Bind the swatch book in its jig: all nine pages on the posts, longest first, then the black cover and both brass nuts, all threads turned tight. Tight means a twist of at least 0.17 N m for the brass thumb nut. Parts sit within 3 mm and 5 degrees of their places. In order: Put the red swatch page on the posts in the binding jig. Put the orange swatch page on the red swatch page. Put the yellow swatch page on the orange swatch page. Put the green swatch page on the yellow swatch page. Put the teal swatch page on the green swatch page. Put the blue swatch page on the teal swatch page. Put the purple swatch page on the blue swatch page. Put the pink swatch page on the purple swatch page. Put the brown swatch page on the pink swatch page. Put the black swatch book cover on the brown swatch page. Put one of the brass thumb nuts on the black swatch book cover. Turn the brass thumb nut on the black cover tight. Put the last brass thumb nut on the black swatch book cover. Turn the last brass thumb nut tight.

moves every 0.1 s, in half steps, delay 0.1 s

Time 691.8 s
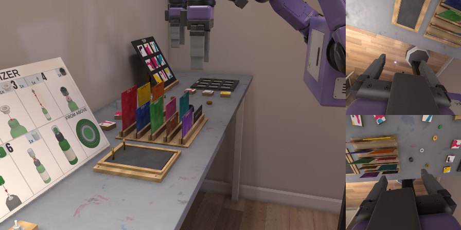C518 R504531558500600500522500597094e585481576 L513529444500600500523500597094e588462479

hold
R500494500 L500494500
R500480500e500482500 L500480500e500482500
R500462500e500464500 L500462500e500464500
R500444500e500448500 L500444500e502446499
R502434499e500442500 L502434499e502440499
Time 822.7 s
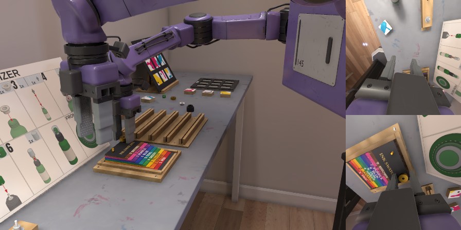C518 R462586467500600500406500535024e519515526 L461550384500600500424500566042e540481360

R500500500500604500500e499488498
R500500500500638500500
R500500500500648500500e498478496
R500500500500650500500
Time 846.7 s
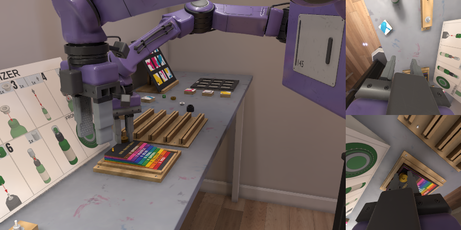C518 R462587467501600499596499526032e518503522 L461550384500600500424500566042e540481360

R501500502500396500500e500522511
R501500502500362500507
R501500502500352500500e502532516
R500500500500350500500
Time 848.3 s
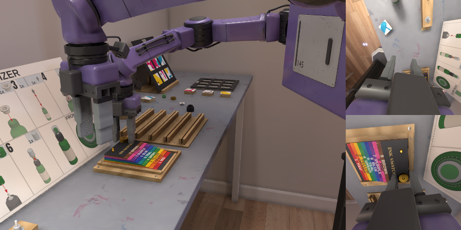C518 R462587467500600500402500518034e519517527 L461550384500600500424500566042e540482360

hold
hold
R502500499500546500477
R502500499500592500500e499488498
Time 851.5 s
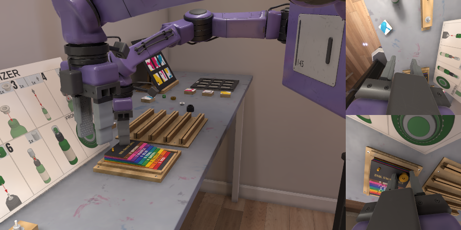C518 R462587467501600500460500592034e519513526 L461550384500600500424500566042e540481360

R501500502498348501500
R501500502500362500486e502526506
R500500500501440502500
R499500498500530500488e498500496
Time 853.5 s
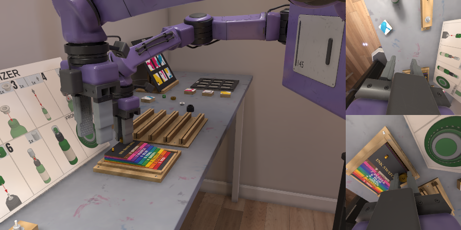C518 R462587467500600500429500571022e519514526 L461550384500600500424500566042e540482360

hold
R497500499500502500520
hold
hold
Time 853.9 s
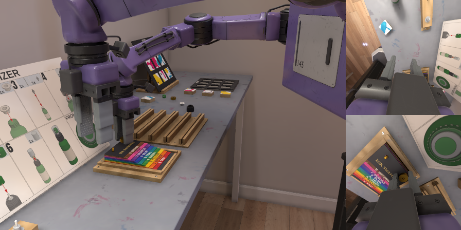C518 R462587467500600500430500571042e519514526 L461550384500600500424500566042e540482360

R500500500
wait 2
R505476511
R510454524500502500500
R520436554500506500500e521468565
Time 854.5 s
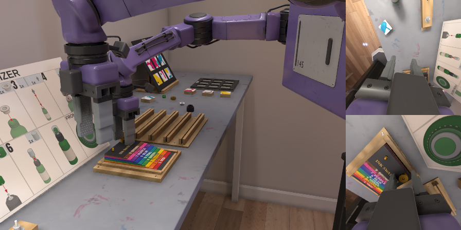C518 R462586468500600500430500572042e519512528 L461550384500600500424500566042e540482360

R531432585500510500500e533466590
R540440613500514500500e549470612
R546452632500516500500e560476618
R552464641499518498500
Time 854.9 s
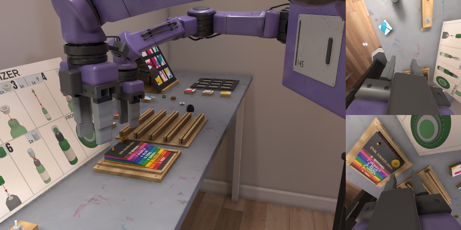C518 R467575481499600500434500575042e526507543 L461550384500600500424500566042e540482360

R554474645499520498500
R554480645501520497500
R554486646501522497500e595500599
R554488646501522497500e598510589
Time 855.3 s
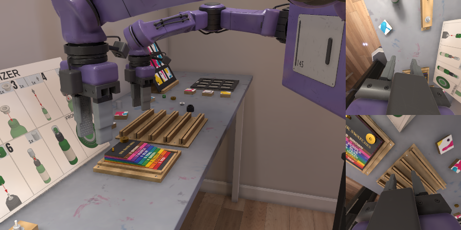C518 R475571503499600500442500582042e539505561 L461550384500600500424500566042e540482360

R555494648501524497500
R553496649502524499500
R551498650500524500500
R551498648500524500500
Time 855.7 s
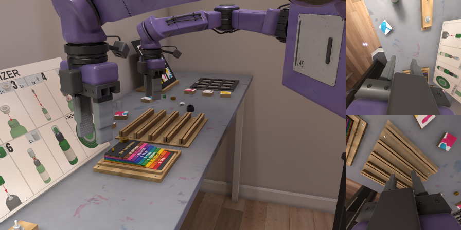C518 R483570526500600500453500588042e555508573 L461550384500600500424500566042e540482360

R549500649499524498500
R549502649501524497500
R547504649502524499500
R545506650502524499500
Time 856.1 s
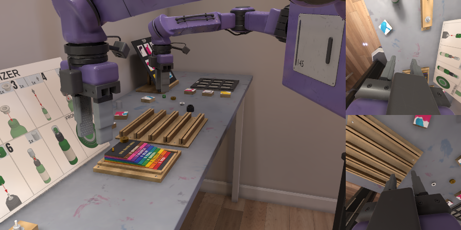C518 R490570549500600499465501594042e571510579 L461550384500600500424500566042e540482360

R542508649502524499500
R537510651502522499500
R534514650500522500500
R528520651500520500500
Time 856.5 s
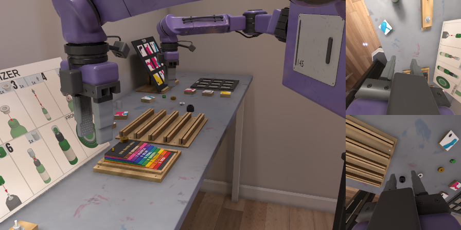C518 R497571573500600500477500597042e581513581 L461550384500600500424500566042e540482360

R521524649500520500500
R515534645502518499500
R508542635502516499500
R502552610503512501500
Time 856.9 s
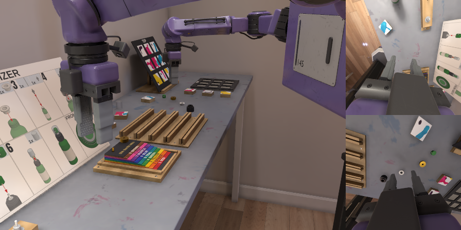C518 R500575597500600499488501599042e582513581 L461550384500600500424500566042e540482360

R497554581503508501500
R497552549
R496544528
R498536510
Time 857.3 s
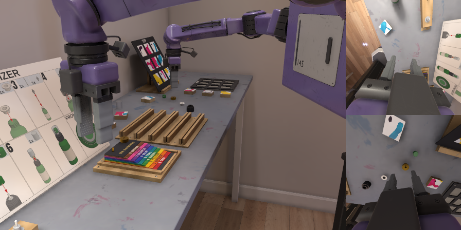C518 R500583610500600499492501600042e577513581 L461550384500600500424500566042e540482360

R499530503
hold
hold
hold
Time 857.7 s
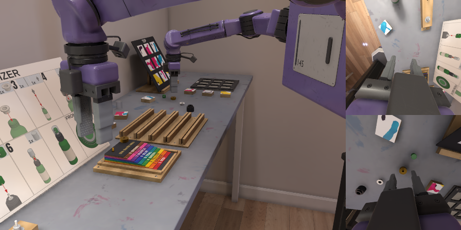C518 R500588610500600500492500600042e576513580 L461550384500600500424500566042e540482360

hold
R497518499
R497536499
R497550499
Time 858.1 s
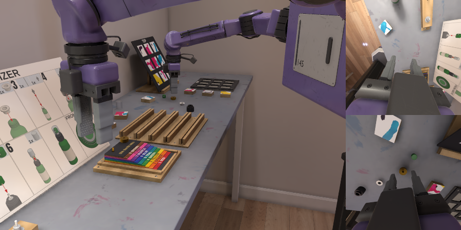C518 R500590610500600500492500600042e575513580 L461550384500600500424500566042e540482360

R497552499
R499536498
hold
R500506500
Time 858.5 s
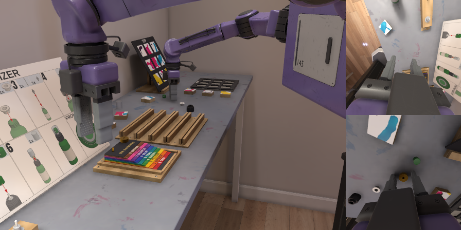C518 R499597610500600500492500600042e573513580 L461550384500600500424500566042e540482360

R502502499500500500460
R500500500500502500460
R500500500500502500460
R500500500500500500490
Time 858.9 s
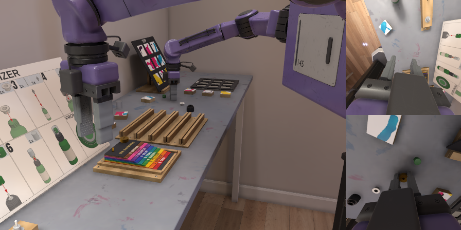C518 R500597610500600500493500600022e572513580 L461550384500600500424500566042e540482360

R500500500500500500490
R500500500500500500490
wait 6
R502476495500498500500
R502452484500496500500
R503426460500490500500
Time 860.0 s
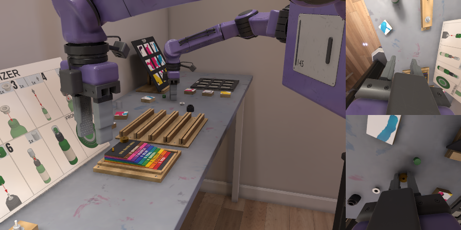C518 R500596610500600500493500600022e574513580 L461550384500600500424500566042e540482360

R500414433500486500500
R499416405500480500500
R495422383500476500500
R489436370499472498500
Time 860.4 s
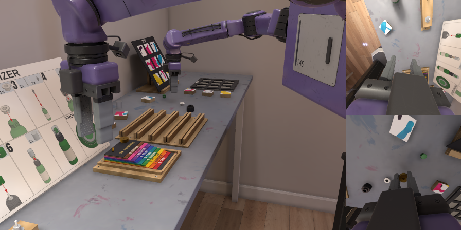C518 R500583599499600500485500599022e581514581 L461550384500600500424500566042e540482360

R484446362499470498500
R478458358497466499500
R472466356497466499500
R469472353497464499500
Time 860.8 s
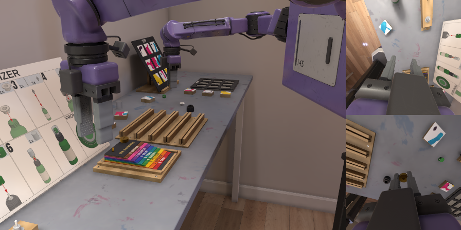C518 R497575578500600500469500595022e580513581 L461550384500600500424500566042e540482360

R465478354499464498500
R464482355500462500500
R462486356500462500500e423484482
R460488356498460501500e416486474
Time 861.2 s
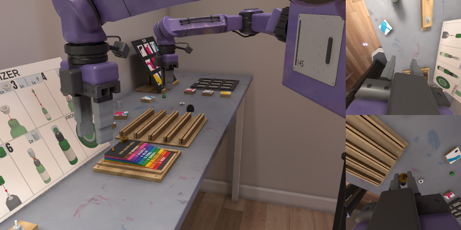C518 R491571556500600500451500587022e570510579 L461550384500600500424500566042e540482360

R458490357498460501500e410486466
R455492356498460501500e408486460
R455494356498460501500
R454496357500460500500
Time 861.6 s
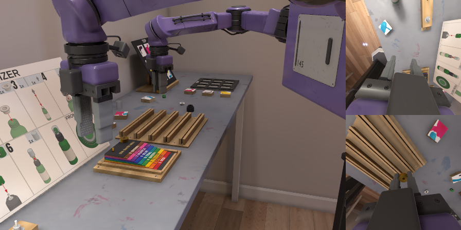C518 R485570533500600500433500574022e555508573 L461550384500600500424500566042e540482360

R452496358500462500500
R452498359500462500500
R452498359498462501500e410490418
R452500359498464501500e412496409
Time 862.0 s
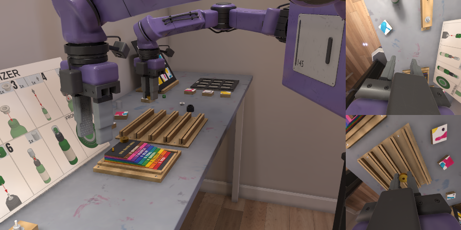C518 R477569511501600500419500558022e540505561 L461550384500600500424500566042e540482360

R451500360499464503500e419502404
R451500360499466503500e421506392
R448500359499466503500e429508387
R448502359499468503500e437508379
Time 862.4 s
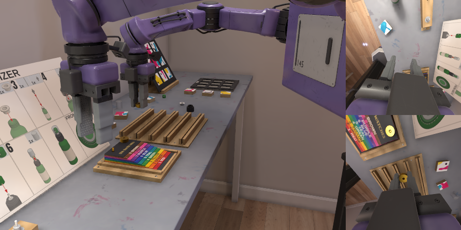C518 R469570489501600500409501541022e527505545 L461550384500600500424500566042e540482360

R449504361499470503500e445514373
R453504370499474503500
R458504383500478500500
R465504404500484500500
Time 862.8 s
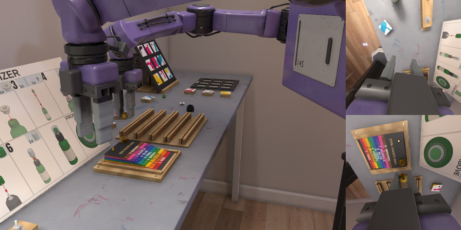C518 R462570467501600500403501526022e519507525 L461550384500600500424500566042e540482360

R473506425501488502500
R480506446
R484508461
R487508475
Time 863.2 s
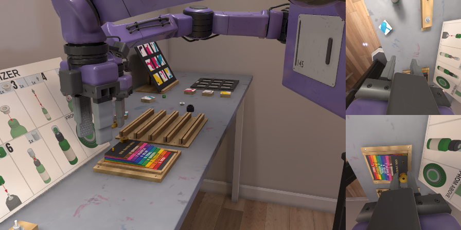C518 R458571454501600500402501519022e517508512 L461550384500600500424500566042e540482360

R491512484498500501500
R494512492
R497512497
R500510500
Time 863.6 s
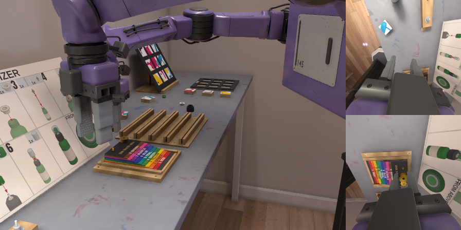C518 R456573452500600500402500519022e517510509 L461550384500600500424500566042e540482360

R500510500
hold
R500506500
hold
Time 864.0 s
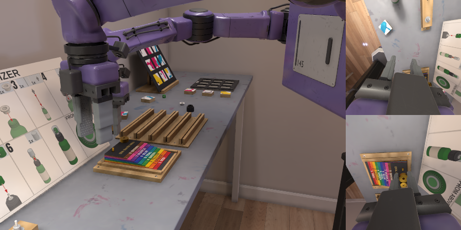C518 R456575452500600500402500519022e517510509 L461550384500600500424500566042e540482360

hold
hold
hold
R502502499e499508503
R502506499
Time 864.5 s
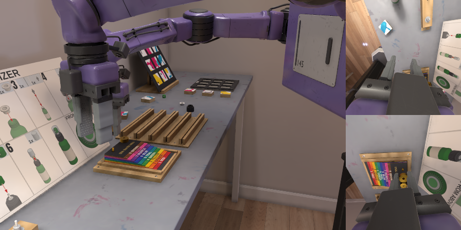C518 R456575452500600500402500519022e517511509 L461550384500600500424500566042e540482360

R503510501
R501514502
R503514501
R503516501
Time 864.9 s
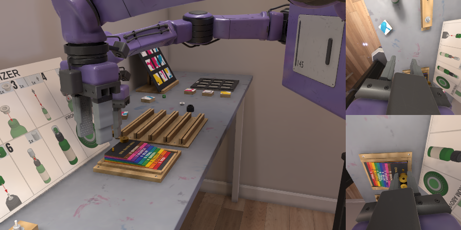C518 R456577452500600500402500519022e517512509 L461550384500600500424500566042e540482360

R503516501
R503516501
R500516500
R500514500
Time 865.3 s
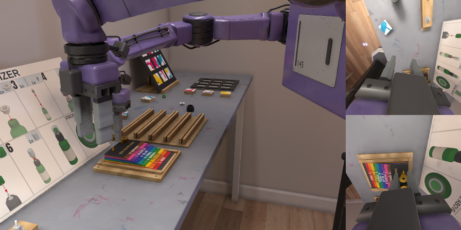C518 R457580452500600500402500519022e517513509 L461550384500600500424500566042e540482360

R500514500
R500514500
R500516500
R500516500
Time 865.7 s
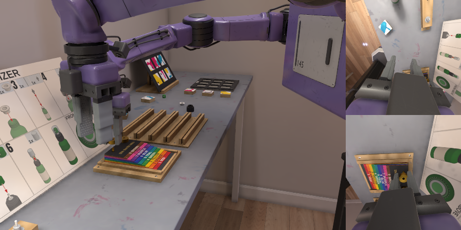C518 R457582452500600500402500519022e517514509 L461550384500600500424500566042e540482360

R500516500
R502516499
R502514499
R502514499
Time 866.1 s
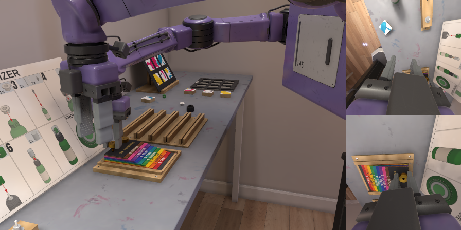C518 R457585452500600500402500519022e517515509 L461550384500600500424500566042e540482360

R500512500
hold
hold
hold
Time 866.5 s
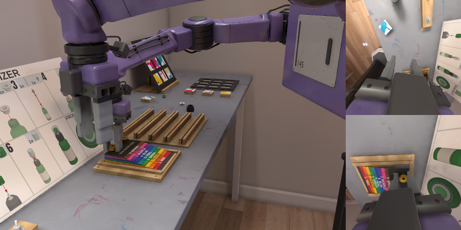C518 R457586452500600500402500519022e517516508 L461550384500600500424500566042e540482360

R500500500500540500500e500500500
R500500500500582500500
R500500500500616500500
R500500500500630500500e498488494
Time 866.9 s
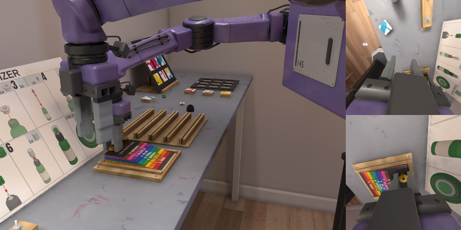C518 R457586452500600500413500550022e517515508 L461550384500600500424500566042e540482360

R500500500499634498500
R500500500499634498500
R500500500499634498500e500484494
R499500498499634498500
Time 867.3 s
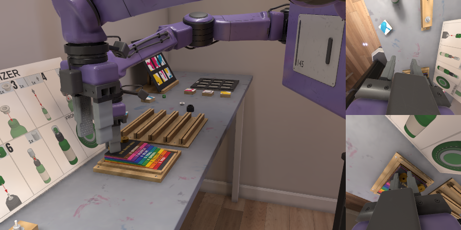C518 R457586452500600500468500595022e517512507 L461550384500600500424500566042e540482360

R501500497499634498500
R501500497499636498500e500482489
R501500497499636498500
R499500498499636498500e502488495
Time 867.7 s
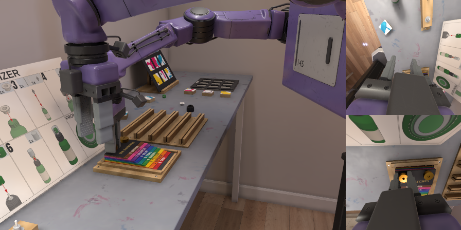C518 R457586452500600500540500592022e517509506 L461550384500600500424500566042e540482360

R499500498499634498500
R499500498500634500500
R499500498500634500500e502480488
R500500500500620500510
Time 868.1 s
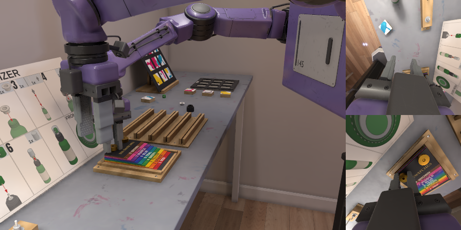C518 R457586451500600500591500541022e517507504 L461550384500600500424500566042e540482360

R500500500500548500505
R500500500500464500503e501508508
R500500500500394500500
R501500502500362500500
